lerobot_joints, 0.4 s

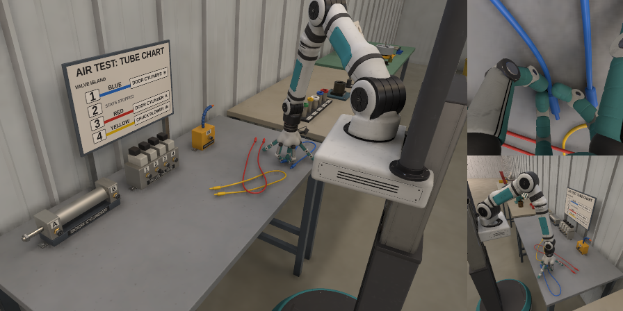R joints 43 51 114 1 14 -141, 384 -295 1, 0 0 -100, -13 99 0, 9, tips 0 -8 134, 112 -36 130, 11 11 134, -11 9 134, -112 -36 130. Torso joints 837. Base. Camera -3 1024 771, 38 -78 -49, -89 -45 3
{"j1.pos": 42.5, "j2.pos": 51.2, "j3.pos": 114.4, "j4.pos": 0.9, "j5.pos": 14.2, "j6.pos": -141.1, "grip.pos": 6, "thumb_x.pos": 0.0, "thumb_y.pos": -8.0, "thumb_z.pos": 133.8, "index_x.pos": 111.9, "index_y.pos": -36.4, "index_z.pos": 130.1, "middle_x.pos": 11.1, "middle_y.pos": 10.9, "middle_z.pos": 134.3, "ring_x.pos": -10.7, "ring_y.pos": 9.1, "ring_z.pos": 134.2, "little_x.pos": -111.9, "little_y.pos": -36.4, "little_z.pos": 130.1, "t1.pos": 837.1, "forward.pos": 0.0, "left.pos": 0.0, "turn_left.pos": 0.0}

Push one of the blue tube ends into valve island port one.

{"j1.pos": 42.6, "j2.pos": 51.6, "j3.pos": 114.3, "j4.pos": 0.7, "j5.pos": 13.9, "j6.pos": -140.9, "grip.pos": 0, "thumb_x.pos": 0.0, "thumb_y.pos": -4.7, "thumb_z.pos": 132.9, "index_x.pos": 113.3, "index_y.pos": -36.9, "index_z.pos": 129.4, "middle_x.pos": 8.2, "middle_y.pos": 11.2, "middle_z.pos": 132.6, "ring_x.pos": -1.4, "ring_y.pos": 2.3, "ring_z.pos": 134.4, "little_x.pos": -113.3, "little_y.pos": -36.9, "little_z.pos": 129.4, "t1.pos": 836.8, "forward.pos": 0.0, "left.pos": 0.0, "turn_left.pos": 0.0}
